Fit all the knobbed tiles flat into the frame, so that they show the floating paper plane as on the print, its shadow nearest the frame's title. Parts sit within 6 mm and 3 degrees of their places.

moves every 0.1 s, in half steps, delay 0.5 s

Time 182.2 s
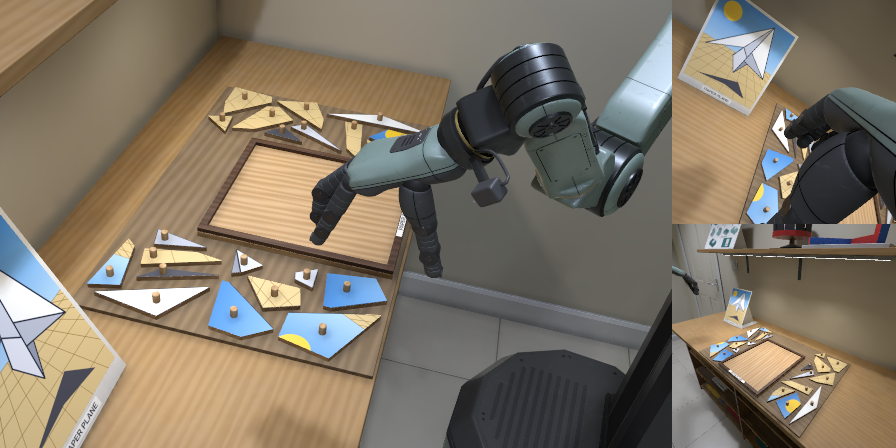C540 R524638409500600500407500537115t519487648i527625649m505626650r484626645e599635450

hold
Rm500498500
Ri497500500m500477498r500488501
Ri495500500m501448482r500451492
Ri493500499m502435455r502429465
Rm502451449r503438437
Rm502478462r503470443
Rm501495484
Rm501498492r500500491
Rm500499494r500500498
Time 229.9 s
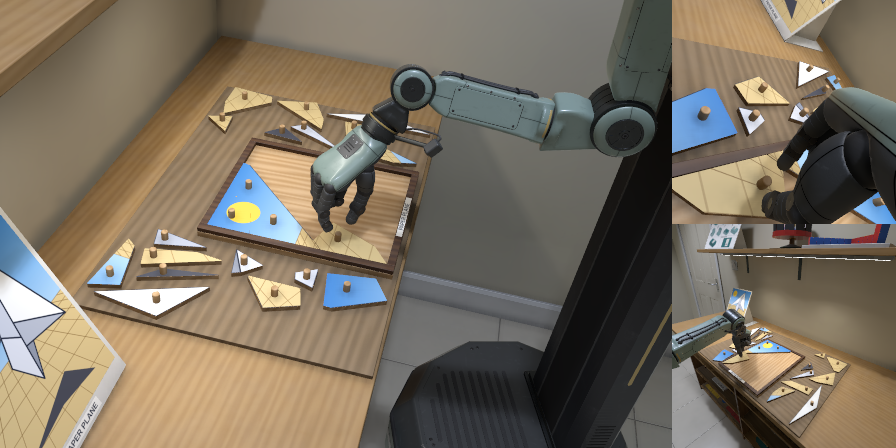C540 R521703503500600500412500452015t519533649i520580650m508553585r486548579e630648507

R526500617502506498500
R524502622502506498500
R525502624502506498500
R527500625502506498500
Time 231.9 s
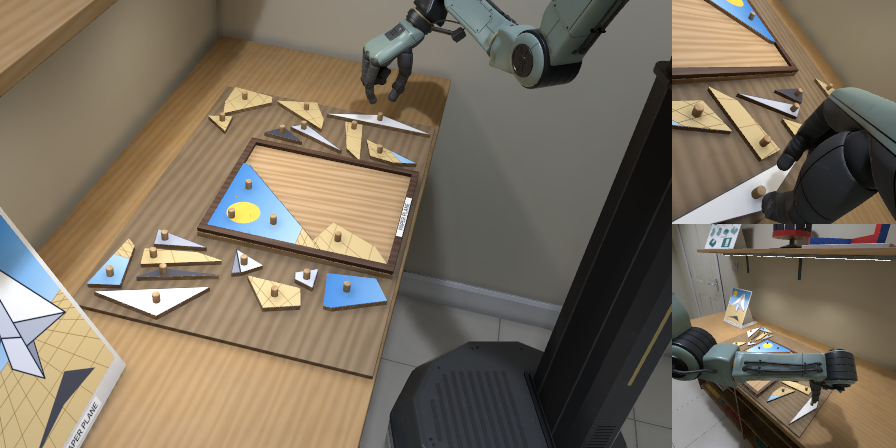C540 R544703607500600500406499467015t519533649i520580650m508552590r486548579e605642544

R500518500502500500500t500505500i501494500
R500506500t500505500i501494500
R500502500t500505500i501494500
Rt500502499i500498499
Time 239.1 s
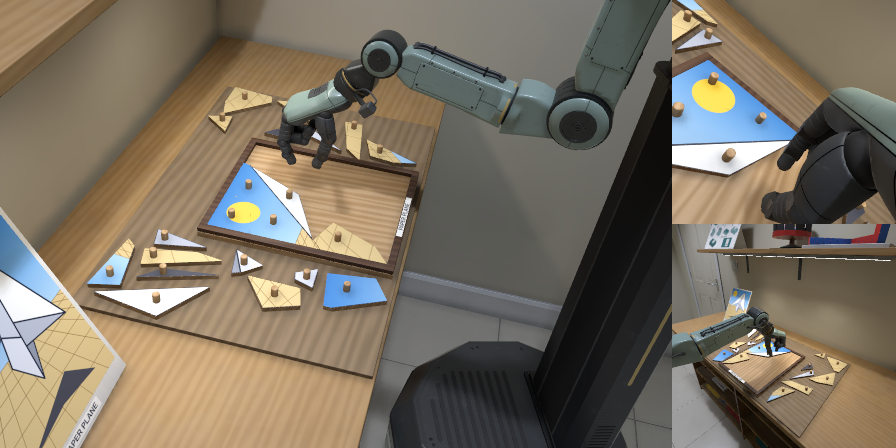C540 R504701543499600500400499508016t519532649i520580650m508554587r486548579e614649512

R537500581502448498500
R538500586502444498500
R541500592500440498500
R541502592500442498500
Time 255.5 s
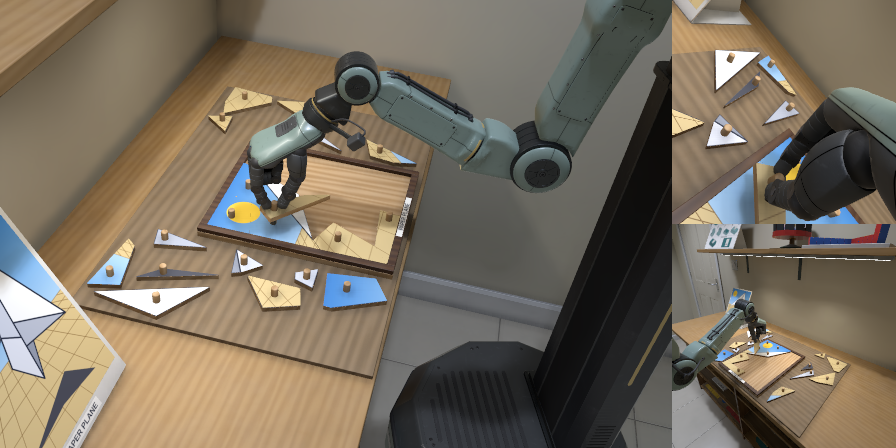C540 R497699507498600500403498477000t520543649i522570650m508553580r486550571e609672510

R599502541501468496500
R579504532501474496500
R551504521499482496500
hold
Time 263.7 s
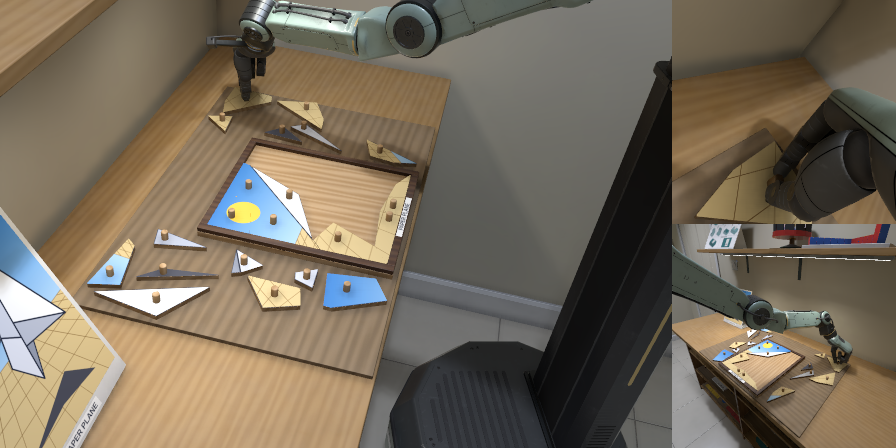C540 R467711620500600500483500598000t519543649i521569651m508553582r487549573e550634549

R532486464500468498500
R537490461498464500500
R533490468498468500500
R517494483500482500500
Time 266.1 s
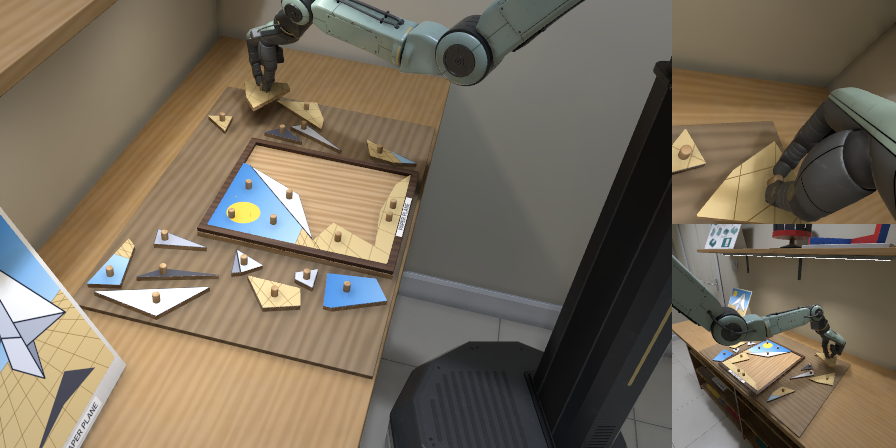C540 R478700609500600500448500585000t519543649i521569651m508553581r487550572e571638540

hold
R524498473500478500500
R547498449500454498500
R560498438500444500500
R561496436500442500500
R561500436498440500500
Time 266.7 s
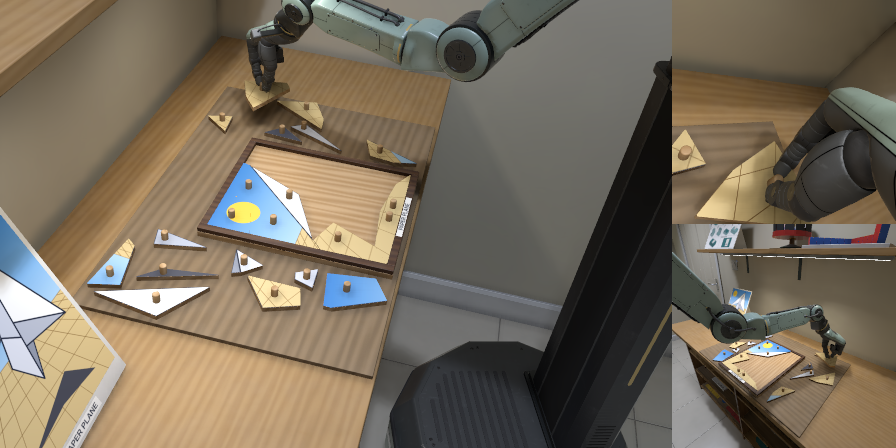C540 R478700609500600500448500585000t519543649i521569651m508553581r487550572e571637540

R559500436498438500500
R561500434498436498500
R567500431498434498500
R570500428498432498500
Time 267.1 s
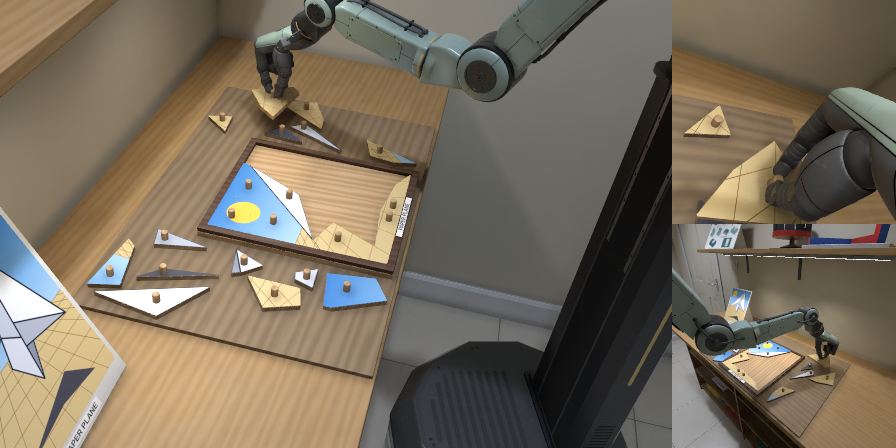C540 R488699598500600501423500563000t519543649i521569651m508553581r487550572e587647532

R570500426498432498500
R568500426498432498500
R568500426498430498500
R568500426498430498500
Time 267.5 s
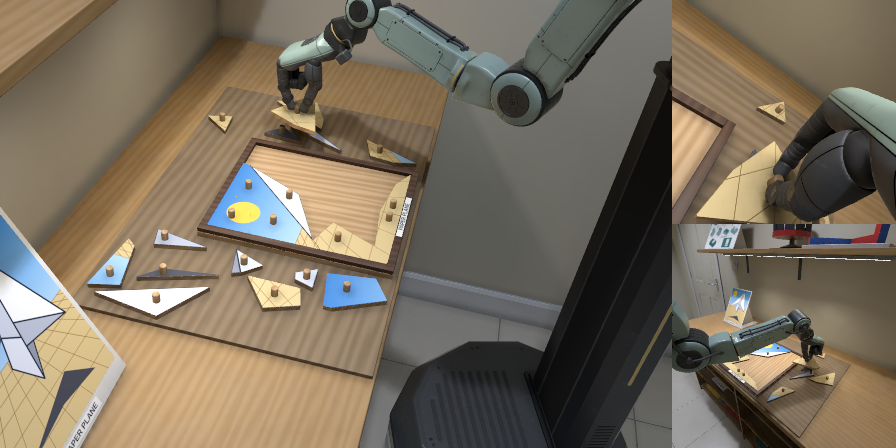C540 R501699583500600501402500521000t519543649i521569651m508553581r487550572e599651526

R570500426496430499500
R568500428495432497500
R556500441497444496500
R541500456498460498500
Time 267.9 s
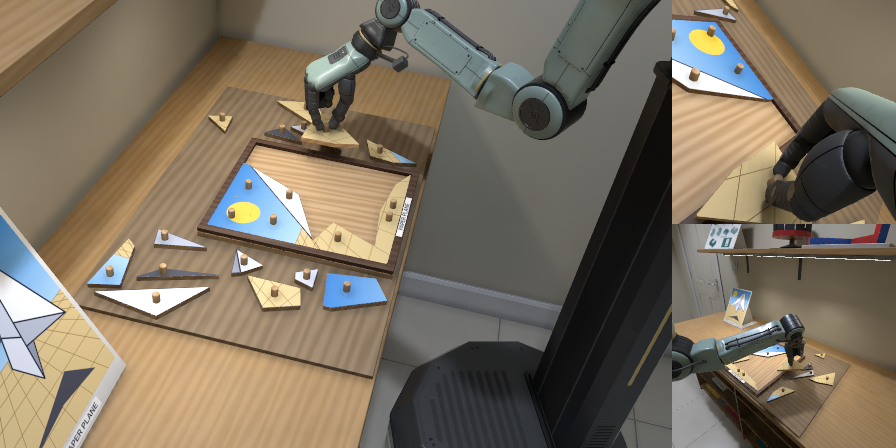C540 R517699567500600502405500469000t519543649i521569651m508553581r487550572e607653521

R522500476498478498500
R507500493
R500500500500498498500
hold
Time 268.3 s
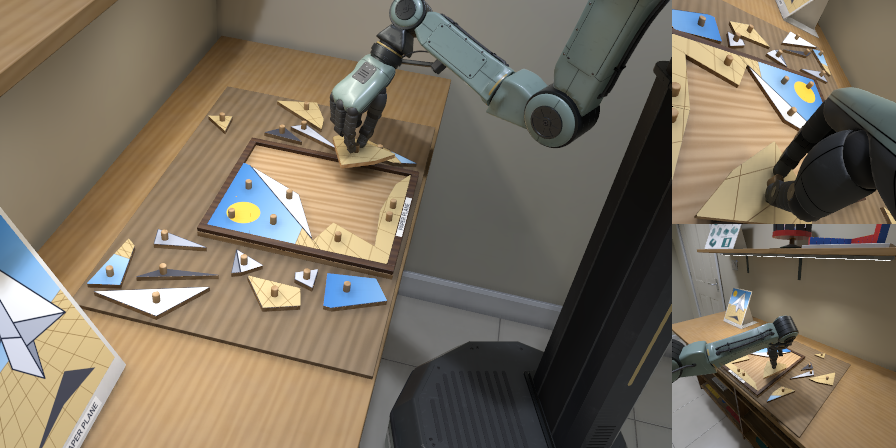C540 R531699551499600501432500426000t519543649i521569651m508553581r487550572e610654518

R500502500
R500512502
R499524504500498500500
R498532502
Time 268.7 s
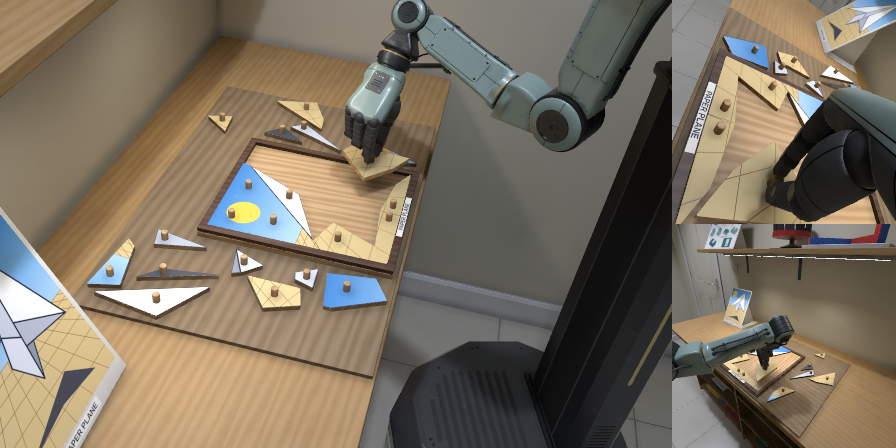C540 R535699546500600500443500418000t519543649i521569651m508553581r487550572e611654517

R498534500
R500530500
R502524500
R506514501
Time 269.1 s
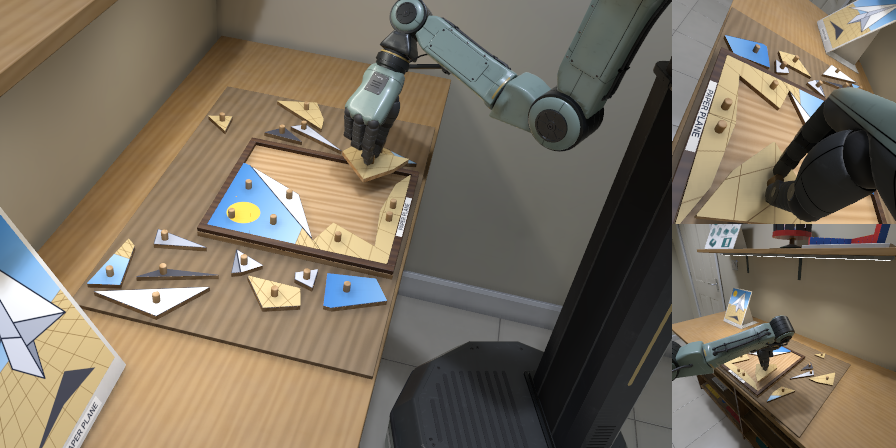C540 R535701547500600500444500417000t519543649i521569651m508553581r487550572e611654517

R511506502
R513502502
R513500502
R510500500
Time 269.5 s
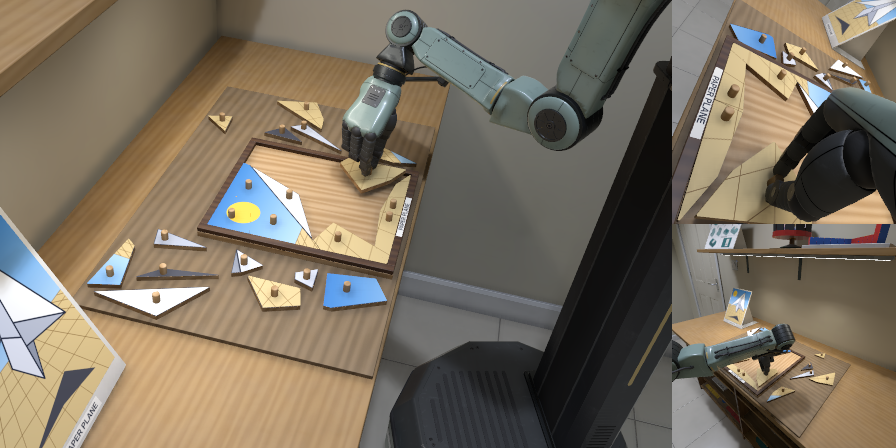C540 R535708547500600500444500417000t519543649i521569651m508553581r487550572e611654517

R508500501
R504502501
R502504500
hold
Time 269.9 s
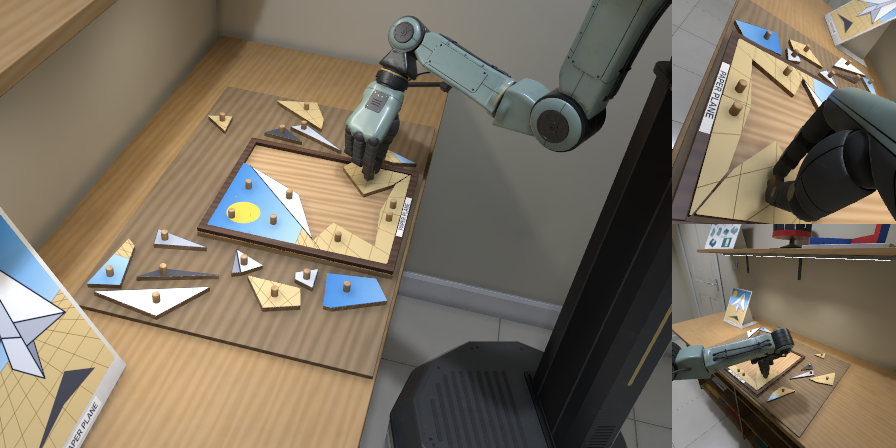C540 R537710547500600500444500417000t519543649i521569651m508553581r487550572e612654516

hold
Rt501504499i501496499
Rt501500500i500499500
Rt500499500i500501500
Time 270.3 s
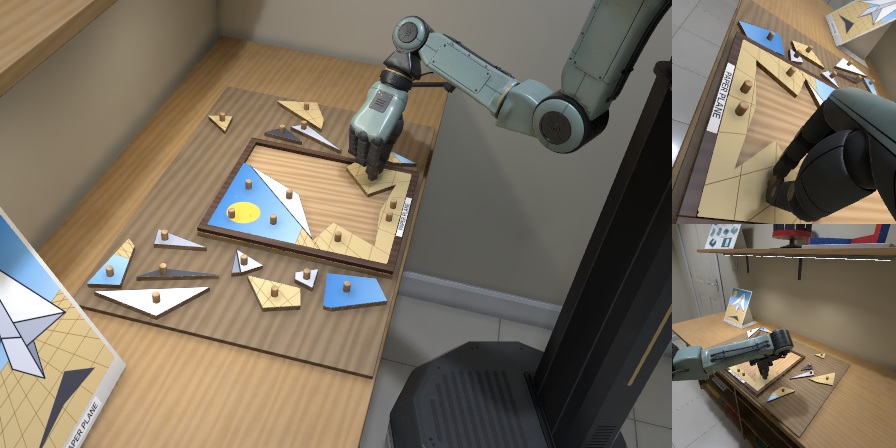C540 R538710547500600500444500417000t519543649i521569651m508553581r487550572e613654516

Rt500499500
R500500500t500499500i500501500
Rt500499500i500502500
Rt500495500i499506500m500500501
R500496500t501493500i499509499m500499504r500499504
R500482500t501492500i499510499m500500506r500499506
R498468500500502500500i499505499m500500506r500499506
R484464511500512500500t500498499m499501504r500500504
R468468526500524500500i500499500m499500503
R444478547500544500500r500500502
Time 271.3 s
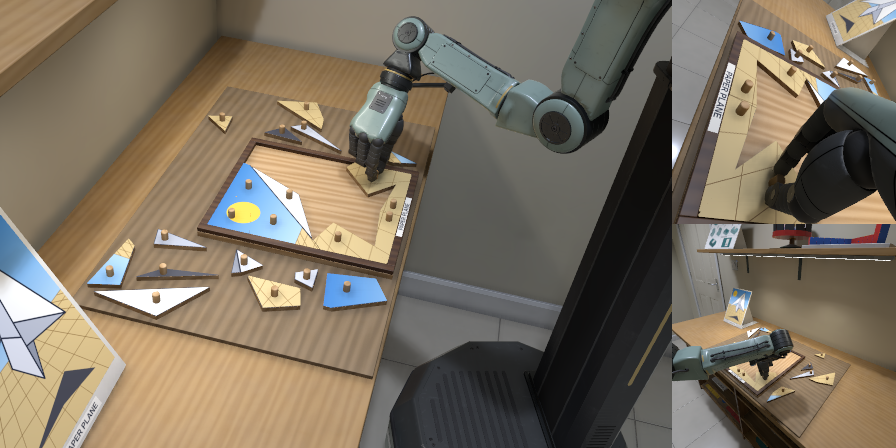C540 R538710547500600500444500417005t519539649i521574651m508553581r487550572e613654516

R421488565500562500500r500500501
R412496573500568500500
R412500573500570502500
R411500571502570502500
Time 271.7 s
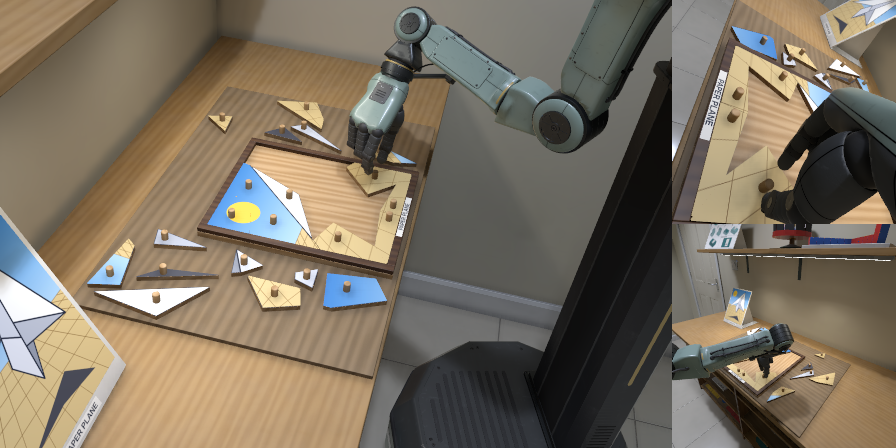C540 R536704549500600500439500421015t520533649i520581650m508552588r487548578e611654517

R413500571502570502500
R413500571503568504500
R417502568503566504500
R429504556504556501500
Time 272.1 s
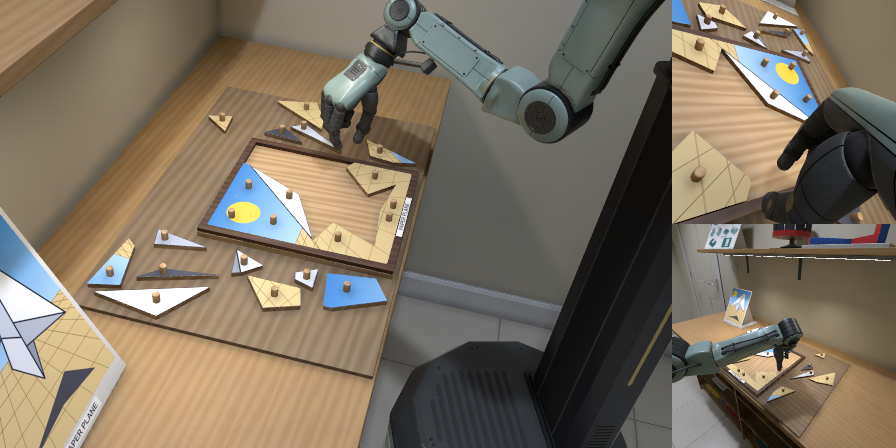C540 R519701564501600499410501456014t519533648i521580650m508552589r487548580e604653523

R447506542504542501500
R470504524502524502500
R491502508502510502500
hold
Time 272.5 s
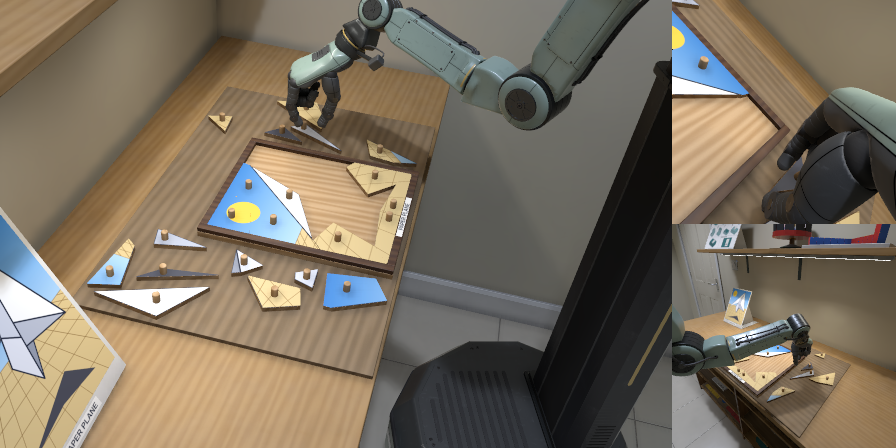C540 R500701579501600499400501508014t519533648i521580650m508552589r487548580e595650529

R502500498
R500502500
R498524500t500504500i500496500
R498546502
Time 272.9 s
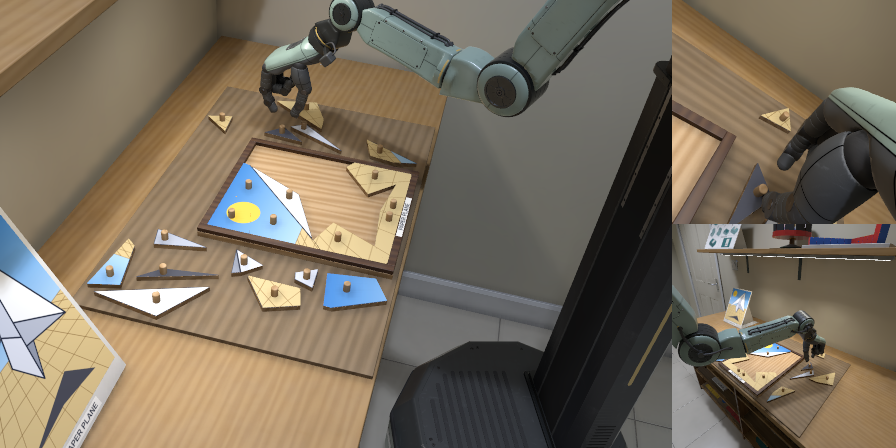C540 R490702587501600499406501534014t519533648i521580650m508552589r487548580e589648531

R500546502i500496500
R500536502t500503500i500496500
R500522500t500503500i500496500
R500510500t500503500i501495500
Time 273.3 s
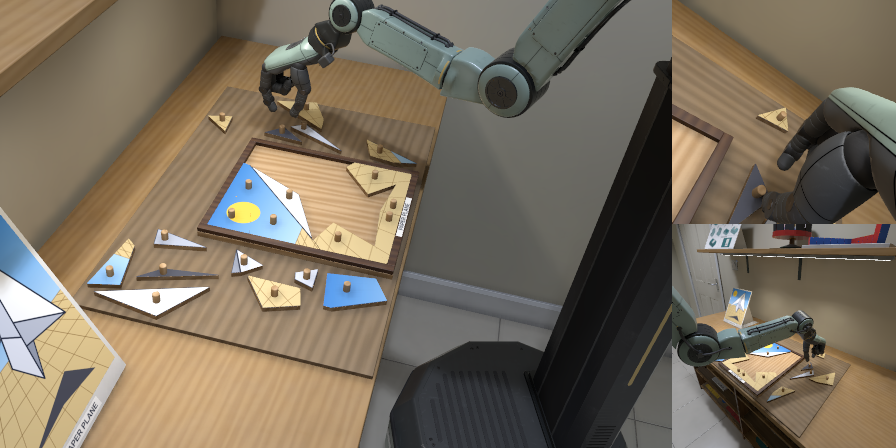C540 R490703587500600500406500534014t519533648i521580650m508552589r487548580e590648531

Rt500503500i501495500m500500501
Rt500503500i501495500
Rt500503500i500495500
Rt500504500i500495500
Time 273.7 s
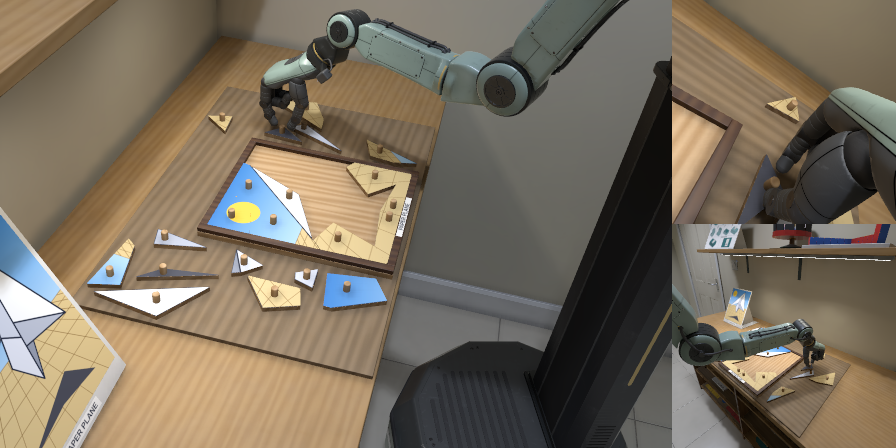C540 R490713588500600500406501534007t520537648i521575650m508552589r487548580e589647531

Rt500502499i500497499m500500499
Rt500504499i501496498m500500497r500500497
Rm500500496r500500496
Rt500507499i501494499m500500496
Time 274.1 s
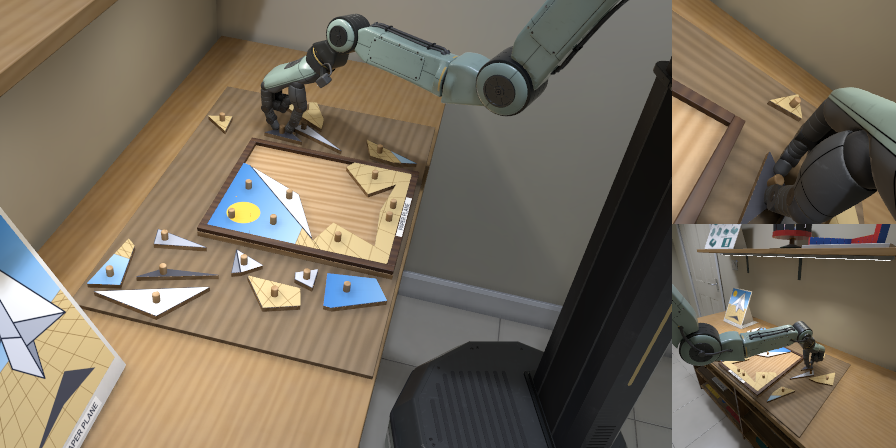C540 R490713588500600500406500534001t520540648i522570650m508552590r487548580e589647531

R500498498m500500496r500500497
R502480498m500500496r500500497
R502462498500498500500
R512452488500490500500m500500497r500501497
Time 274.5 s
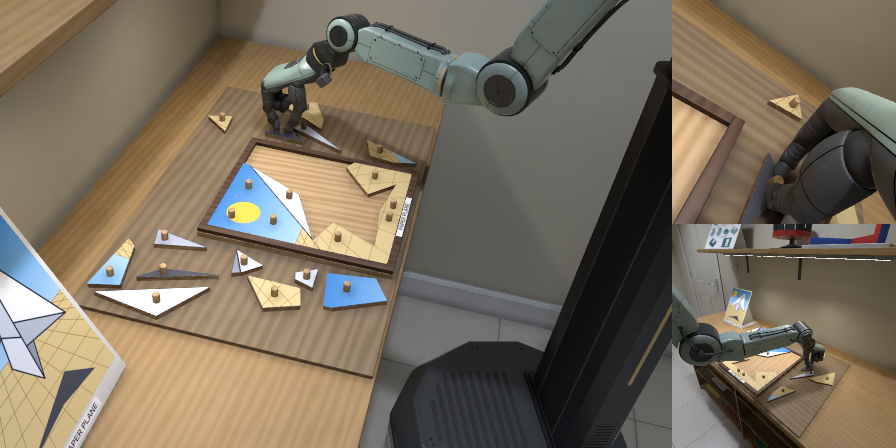C540 R490713588500600500406500534001t520541649i522568650m508552588r487549578e589648531

R525452471500478500500
R545460445500460500500
R563472421500446500500
R571486412498438498500
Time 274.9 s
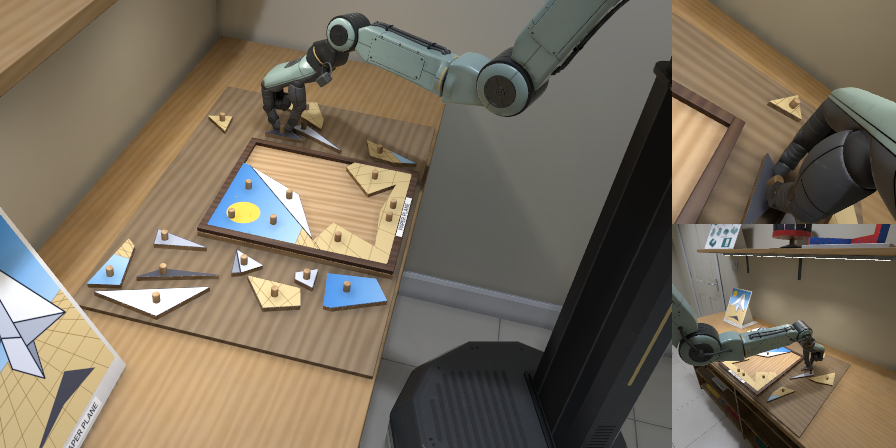C540 R490710588500600500406500534000t519542649i522569651m508552583r487549574e590648531

R571496410498436498500
R571500410498436498500
R571502412498436498500
R571502412498436498500
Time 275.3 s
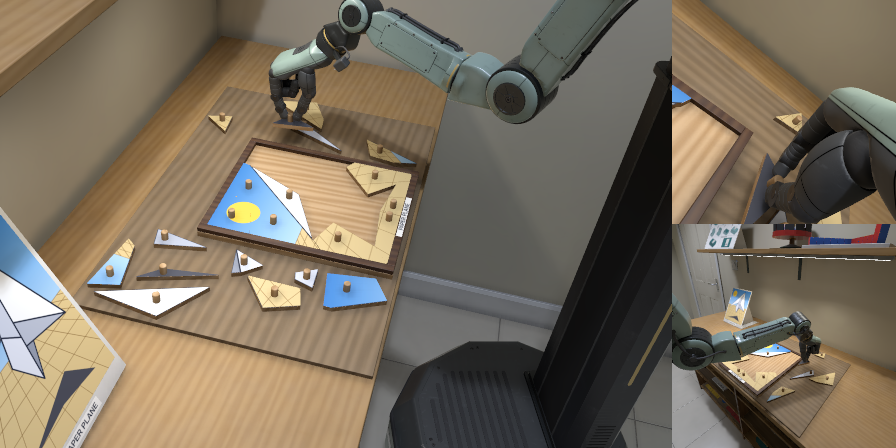C540 R498701579500600501401500512000t519542649i522569651m508552581r487550572e598651526

R571502410497436496500
R571500410497436496500
R569500412498436498500
R560502426498446498500
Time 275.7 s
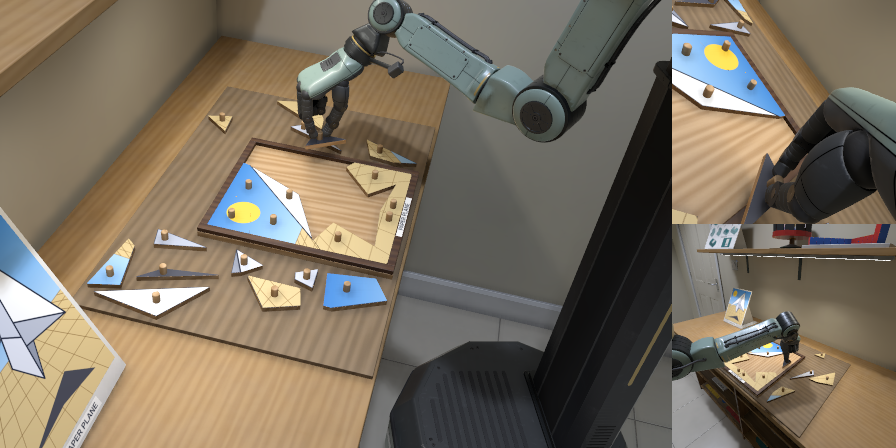C540 R513699559499600502407500465000t519542649i522569651m508552581r487550572e608654519

R545502445497460496500
R525500469497476496500
R508500488
Rt502506498i501494498m500501499r500501499
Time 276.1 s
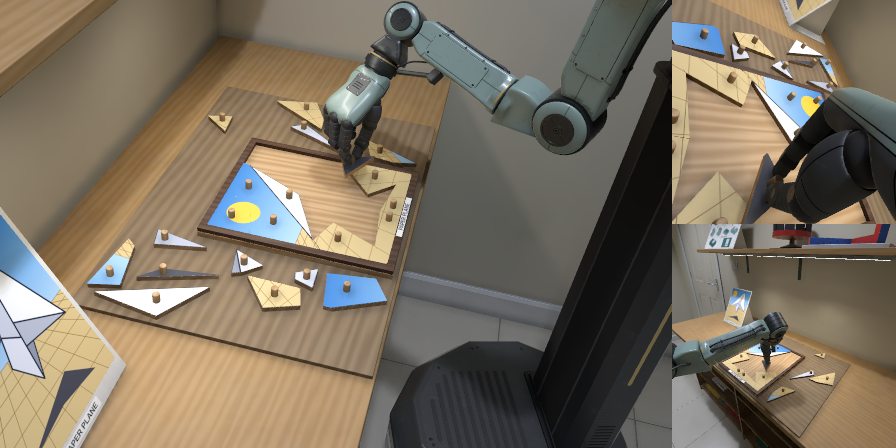C540 R529699539499600502434501425000t519542649i522569651m508552581r487550572e615655513

hold
R500502500498500500500
R498512500498504500500
R496522501500506500500
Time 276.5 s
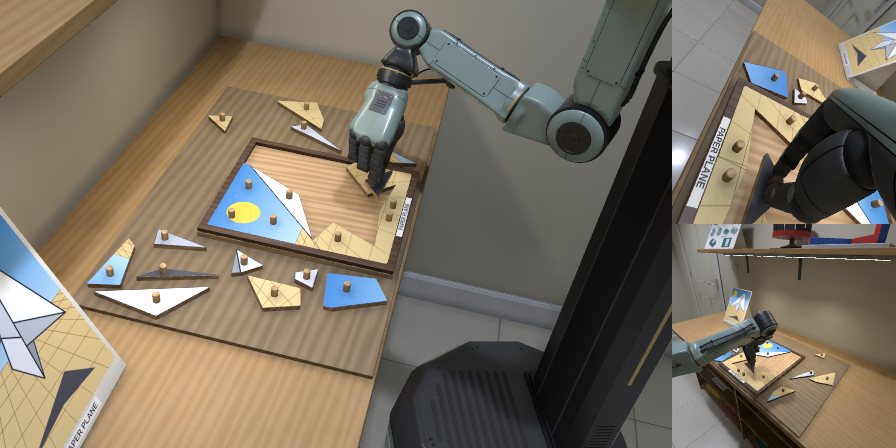C540 R537699529500600501455501411000t519542649i522569651m508552581r487550572e617655511

R498530500
R500534500
R500530500
R500524500
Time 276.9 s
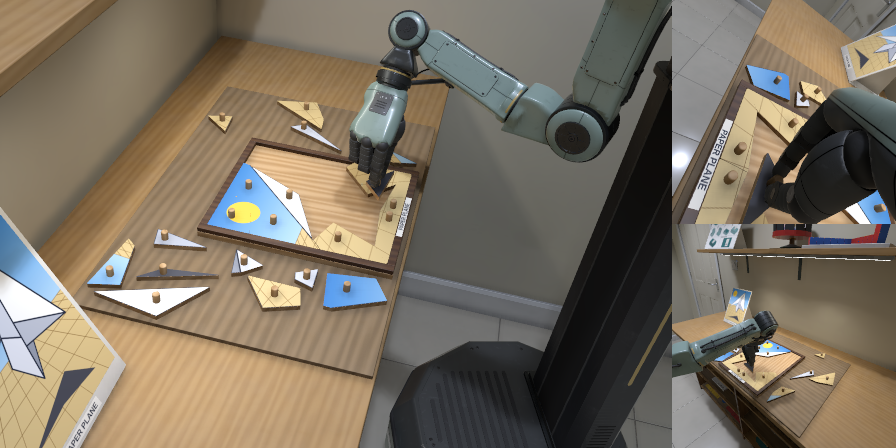C540 R537700529500600500455500411000t520542649i522568651m508553580r487550571e617655511

R505516505
R510508512
R513502514
R511500514
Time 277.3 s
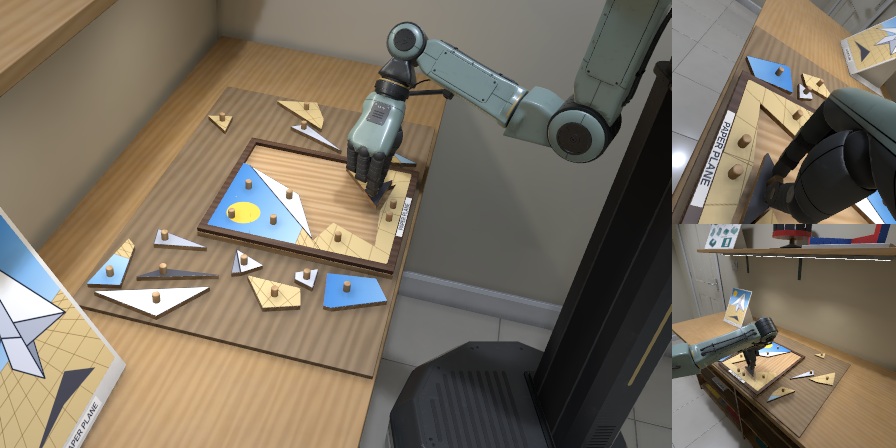C540 R537707529500600500453500412000t520542649i522568651m508553580r487551571e617655510

R508500511
R505502507
R503502504
R500504502
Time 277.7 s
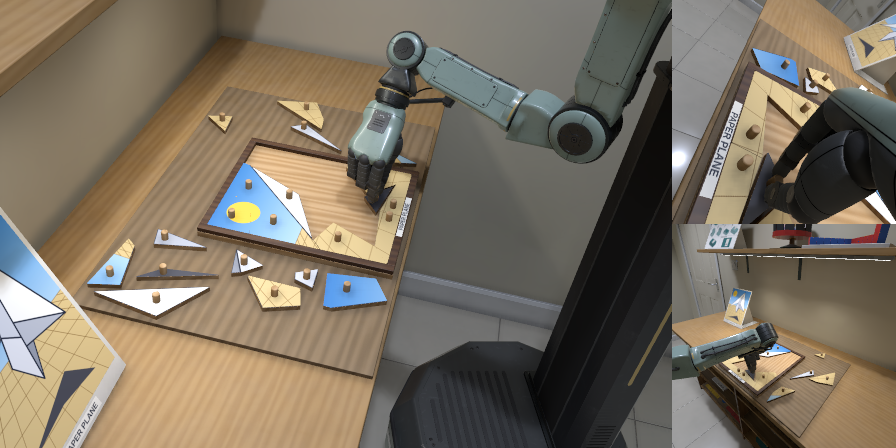C540 R538710530500600500453500412000t520542649i522568651m508553580r487551571e618655510

hold
hold
Rt501504499i501495498
R502500500t500501500i500498500
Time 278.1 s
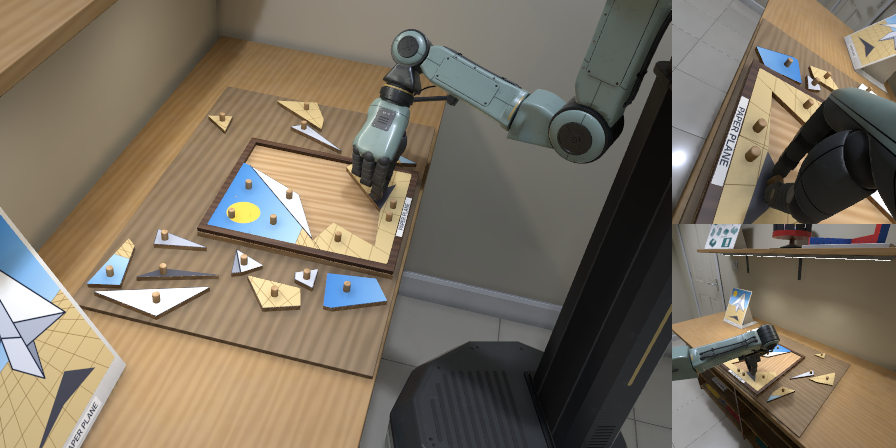C540 R540710532500600500453500412000t520542649i522569651m508553580r487551571e618655510

Rt500499500i500501500
hold
Rt500499500
Ri500501500
Rt500497500i499503500
R500496500t500494500i499508499m500500502r500499502
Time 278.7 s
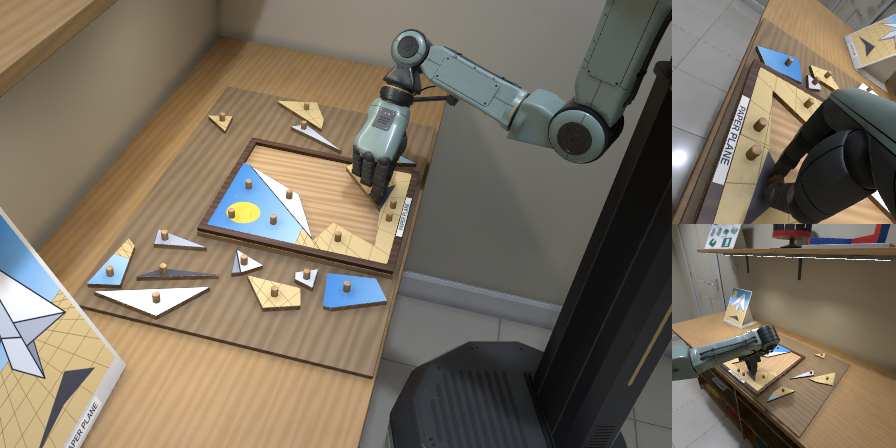C540 R540710532500600500453500412002t519541649i522570651m508553580r487551571e618655510

R500482500t500491500i498512499m500499506r500498505
R496468499i499508499r500499506
R480464489500506500500t500497500i499503500m500499506r500499506
R461468477500512500500m500500503r500500504
R433480455500518500500m500500503
R408490440500526500500i500499500
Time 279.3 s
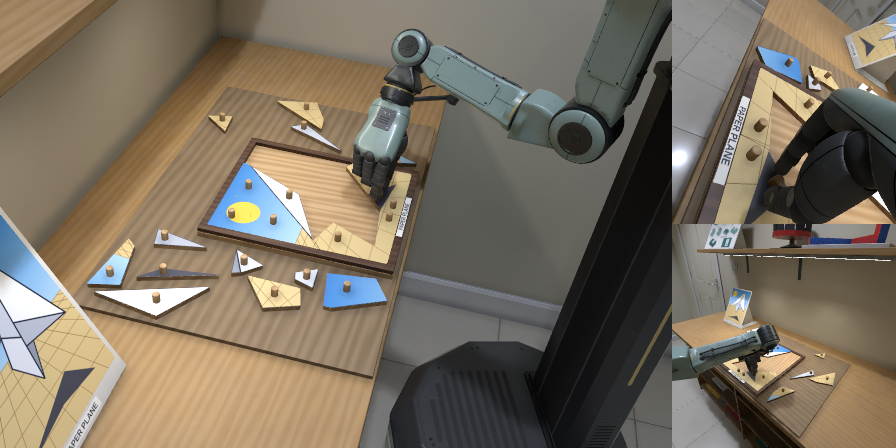C540 R540709532500600500453500412010t519535649i521577650m508553582r487549573e618655510

R397496436498530502500m500500502r500500501
R394498434498530502500
R396500434498530502500
R396500434499530504500
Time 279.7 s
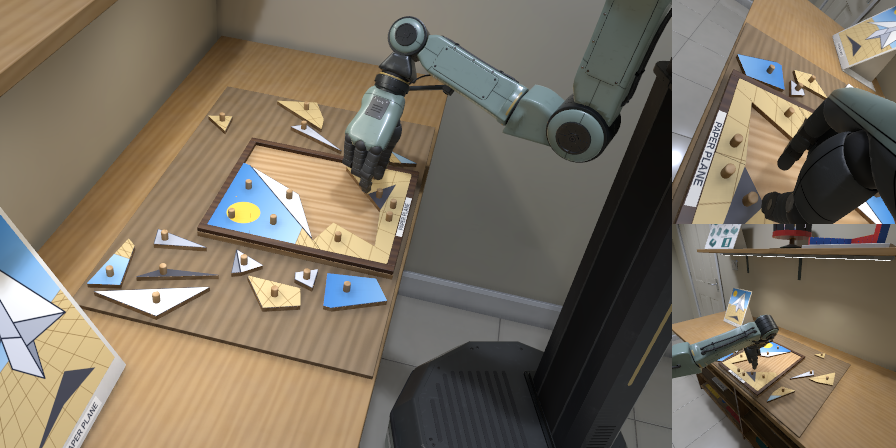C540 R531702527501600501446501416015t519532649i520581650m508552588r487549579e616655511

R394500434501530504500
R394500434500528502500
R394500432498528502500
R394500434499530504500
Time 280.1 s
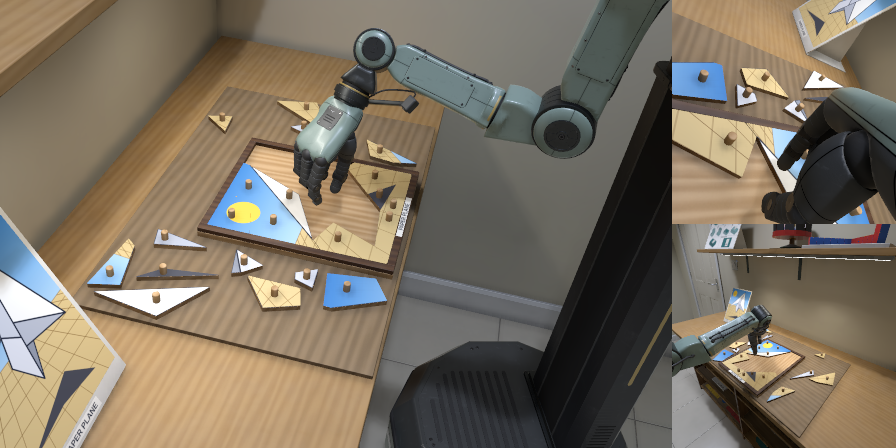C540 R508702513502600500428501431015t519532649i520580650m508552589r487549580e607654513

R396498434501530504500
R396498434501530504500
R399500435501530504500
R404502440500528502500
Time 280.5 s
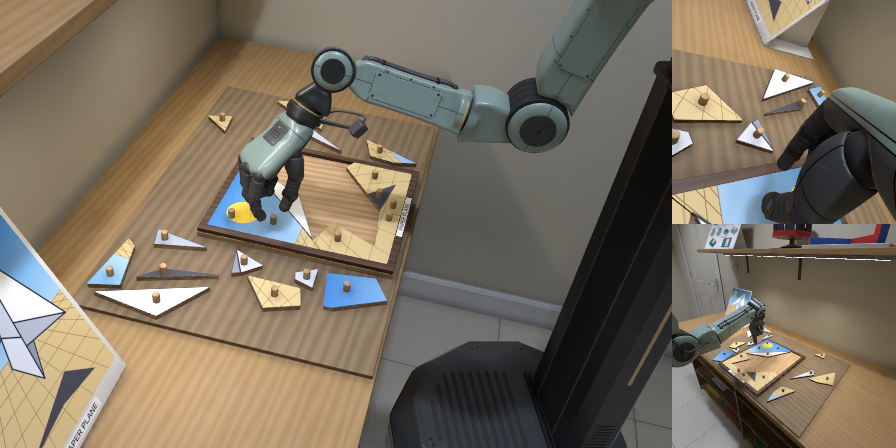C540 R487702500502600500416502446015t519532649i520580650m508552589r487549580e596652512

R418504450500522502500
R436506459501518504500
R463504476501512504500
R488500492
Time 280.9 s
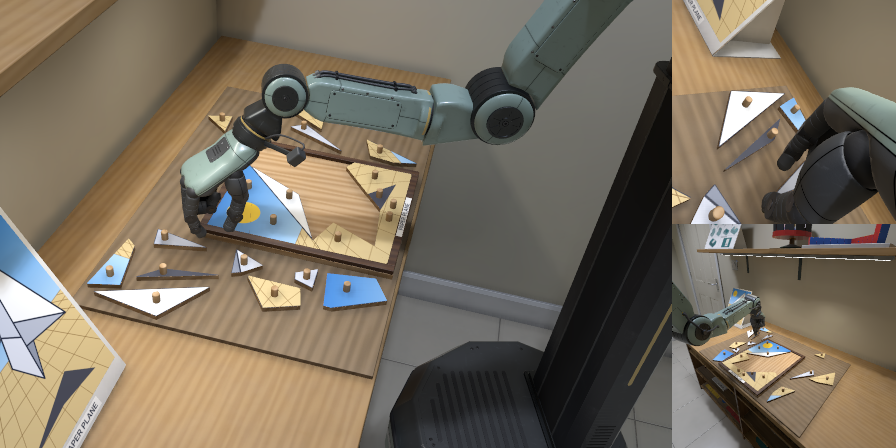C540 R461702483501600500405501469015t519532649i520580650m508552589r487549580e574644505

hold
hold
hold
hold
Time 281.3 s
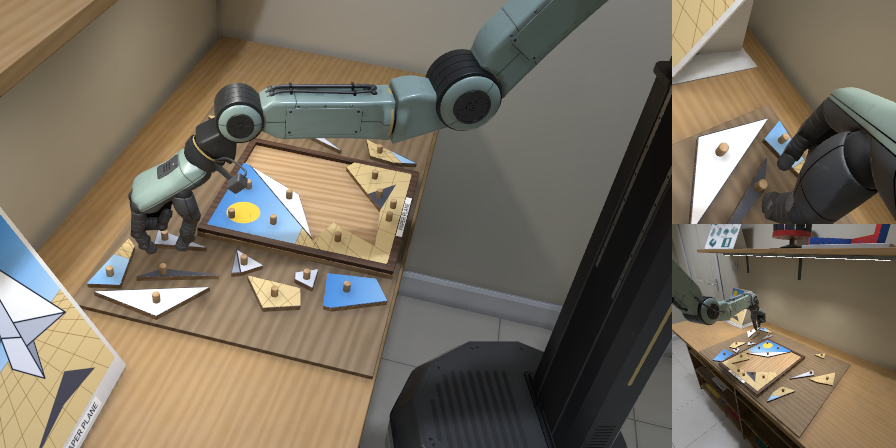C540 R447702474501600500402501482015t519532649i520580650m508552589r487549580e560635499

R498502500
R498502502
hold
hold
